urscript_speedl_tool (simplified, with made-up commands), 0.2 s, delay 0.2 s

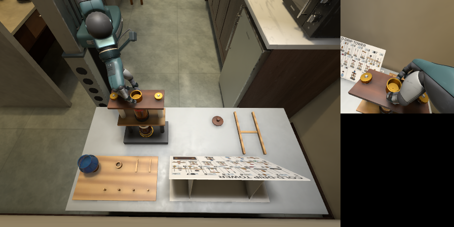R -127 463 365, 44 90 -5, -14 1 -99, 21, tips 16 22 124, 15 71 125, 7 45 63. Base. Camera 787, 0 85 53, 100 1 0

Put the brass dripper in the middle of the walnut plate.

speedl(in_tool([0.000, 0.000, 0.000, 0.00, 0.00, 0.00]), a=5)
rq_move(174)
set_thumb([-0.001, -0.027, 0.000])
set_index([-0.001, 0.028, 0.000])
set_middle([0.000, -0.003, 0.013])
set_base([0.000, 0.000, 0.00])
